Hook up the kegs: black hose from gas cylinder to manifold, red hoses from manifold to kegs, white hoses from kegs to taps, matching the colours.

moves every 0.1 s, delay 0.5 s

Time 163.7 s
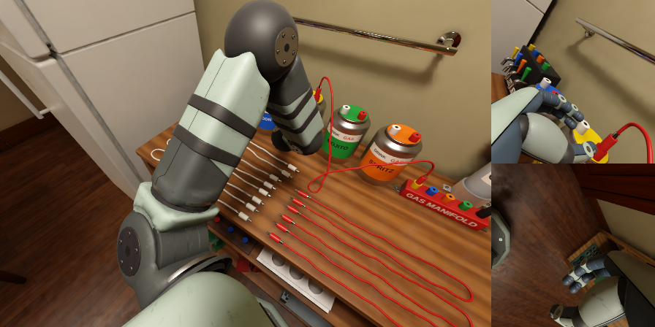C550 R577580156419554524527570433026t513520604i520558605m505559605r492534556e559502203 L543584387579510561561496421026t513480604i520441605m505441605r492466556e504523320 E552550

R510509532491512497500e497502517 L501454491500502500500
R512510536490514496500e496501514 L504452482500502500500
R513510538490515496500e494500505 L507457473500502500500
R514510538490516496500e495498497 L510470466500503500500
R515511538490516495500e498498493 L511482462
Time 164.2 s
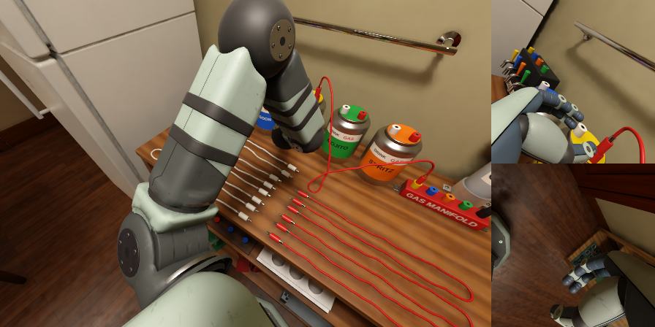C550 R578581159421556526524567430026t513520604i520558605m505559605r492534556e558503205 L543580386579509561562496421026t513480604i520441605m505441605r492466556e501520318 E552550

R514511538490516495500 L509491468500502500500
R514511539490516496500 L507494476
R514510540490515496500 L503497488
R513510539490515496500 L500499496
R513510540489516495500
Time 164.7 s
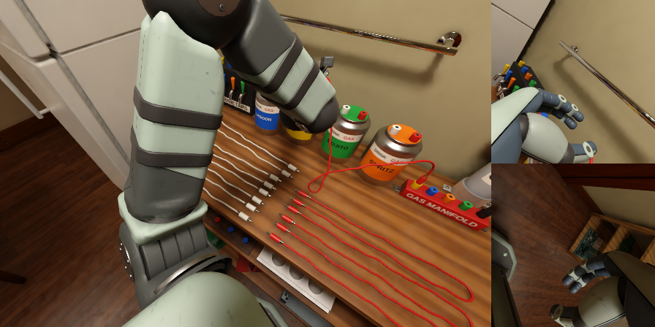C550 R586587178432565534509553416026t513520604i520558605m505559605r492534556e556503210 L546559376581509558559496419026t513480604i520441605m505441605r492466556e489506305 E552550

R513510540489516495500
R514510539490516495500
R514511540490516496500
R514511539490515496500
R513511539490515496500
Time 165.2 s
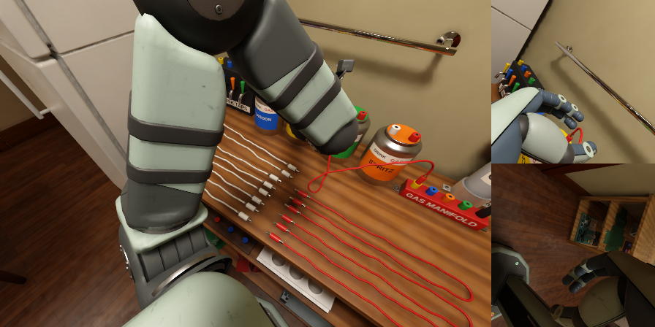C550 R594593199447576537488537408026t513520604i520558605m505559605r492534556e559503206 L549556366582509557557496418026t513480604i520441605m505441605r492466556e491504297 E552550

R512509536491514496500
R510508531492512496500
R507506524494510497500
R505504518496507498500
R503502509498504499500
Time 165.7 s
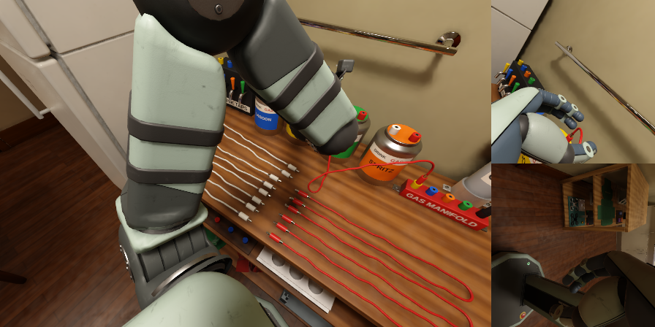C550 R602599220463587534464521409026t513520604i520558605m505559605r492534556e571508207 L549556366582509557557496418026t513480604i520441605m505441605r492466556e491504297 E552550

hold
R499500500
hold
hold
hold
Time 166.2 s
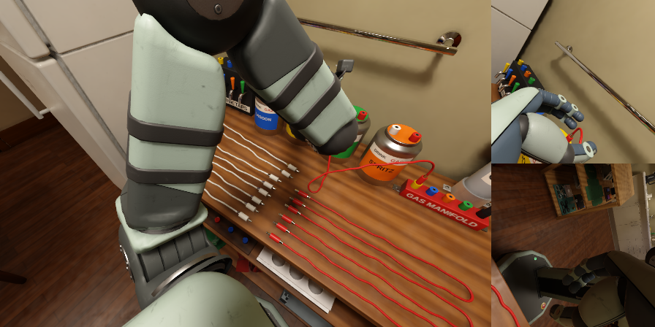C550 R608603235475592529447512416026t513520604i520558605m505559605r492534556e579516213 L549556366582509557557496418026t513480604i520441605m505441605r492466556e491504296 E552550

B498503502
R499499499 B494514509
B487529517
B480542525
B476549529
B475551531
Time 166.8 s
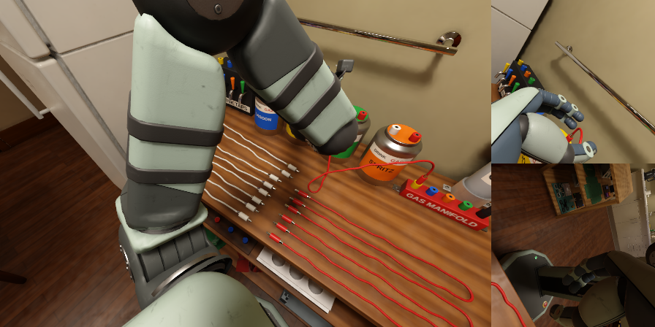C550 R608604236475593528446511416026t513520604i520558605m505559605r492534556e579516213 L549556366582509557557496418026t513480604i520441605m505441605r492466556e491504296 E552550

B478547528
R503502497500500500500 B482538523
B489525515
B495511508
B501510506
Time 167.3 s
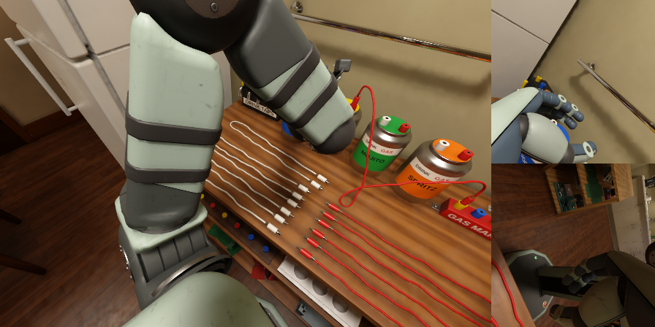C550 R608603236475593528447511416026t513520604i520558605m505559605r492534556e582516210 L548556366582509557557496418026t513480604i520441605m505441605r492466556e494504295 E552550

B504523512
B506540521
B506551528
B506556530
B506555529
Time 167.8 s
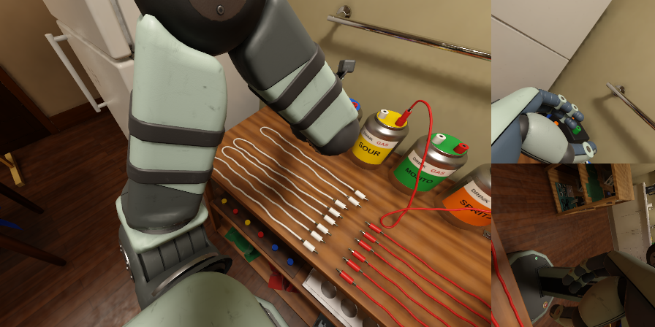C550 R609603236476593528447511416026t513520604i520558605m505559605r492534556e581516213 L550556365582509557557496418026t513480604i520441605m505441605r492466556e493504295 E552550

B505546524
B504533518
B502516509
hold
hold
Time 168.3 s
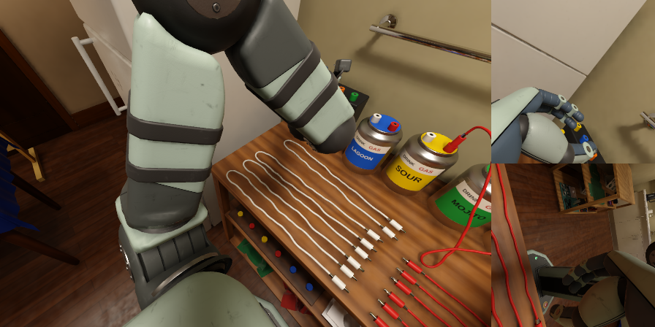C550 R608603236476593528447511416026t513520604i520558605m505559605r492534556e581516209 L549557366582509557557495418026t513480604i520441605m505441605r492466556e493504293 E552550

hold
hold
hold
hold
hold
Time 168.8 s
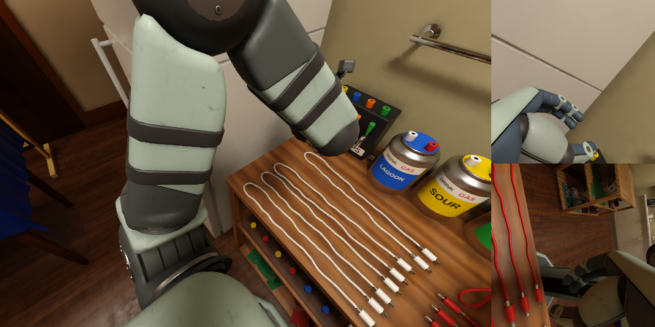C550 R608604235476593528447511416026t513520604i520558605m505559605r492534556e580516213 L549556365582509557557496418026t513480604i520441605m505441605r492466556e491504295 E552550

hold
E496500
E480500
E453500
E420500
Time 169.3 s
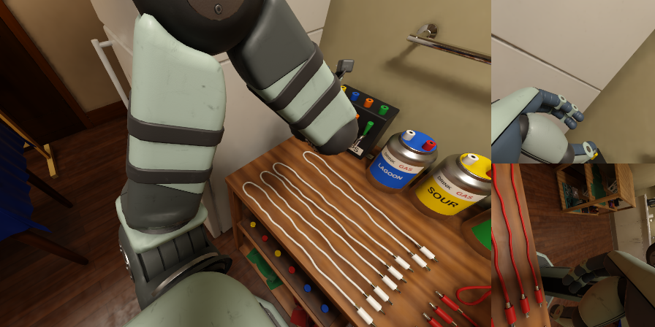C550 R608604236476593528447511416026t513520604i520558605m505559605r492534556e580516213 L549556366582509557557496418026t513480604i520441605m505441605r492466556e491504296 E552550

E388500
E363500
E349500
E347500
E355500
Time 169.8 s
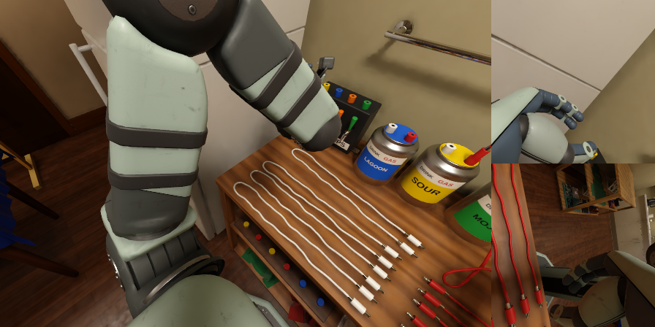C550 R607604247473593525456511411026t513520604i520558605m505559605r492534556e581516222 L535556370575509565566496425026t513480604i520441605m505441605r492466556e484504295 E546550

E375500
E404500
E439500
hold
hold
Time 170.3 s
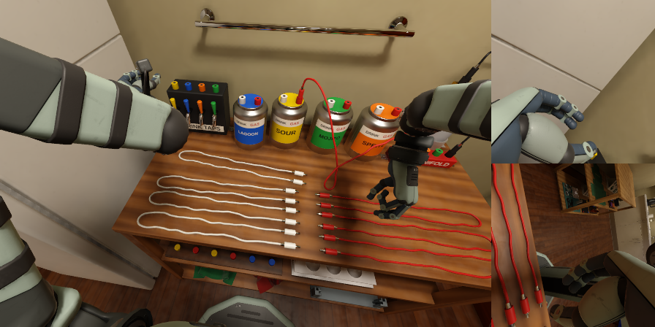C550 R569604315463593501526511404026t513520604i520558605m505559605r492534556e567516279 L434556359513509599599496487026t513480604i520441605m505441605r492466556e446504269 E504550

hold
hold
hold
hold
R490499506500502498500
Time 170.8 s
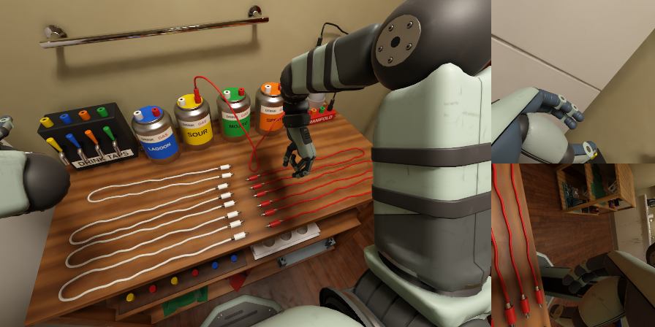C550 R530604336465593486562511422026t513520604i520558605m505559605r492534556e542516302 L389556322473509596596496528026t513480604i520441605m505441605r492466556e435504245 E480550

R480499514500504496500
R471500521501507494500
R466500525501510493500
R463502528501511492500
R464507528501512492500
R472522521501511492500
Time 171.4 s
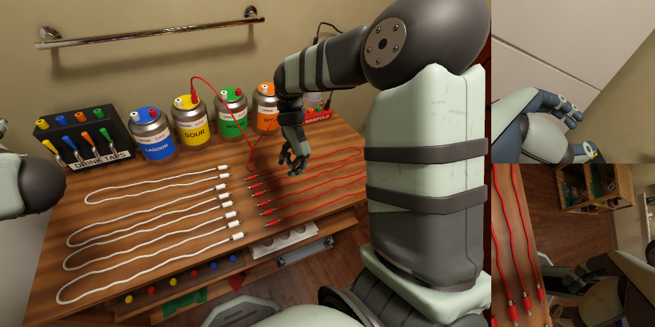C550 R526603339467593486562510422026t513520604i520558605m505559605r492534556e540517303 L387556320471509595596496529026t513480604i520441605m505441605r492466556e435504244 E480550

R482535513501510493500
R491540507501509494500
R496537504501508496500
R498529502501505497500
R499521501500504498500
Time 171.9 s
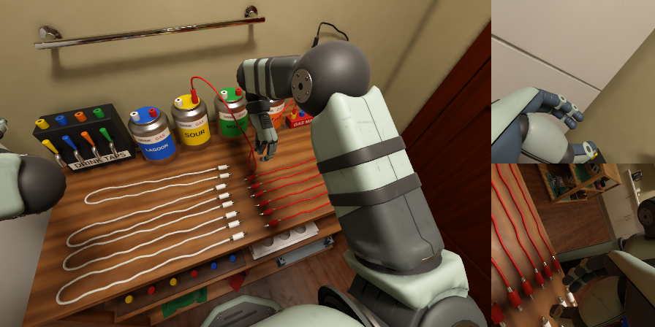C550 R509606353478597492547503412026t513520604i520558605m505559605r492534556e526531311 L388556320471509595596496529026t513480604i520441605m505441605r492466556e435504244 E480550

R499511500500502499500
hold
hold
R501499499
R501501499501500499500t500502500i500498500m500498500
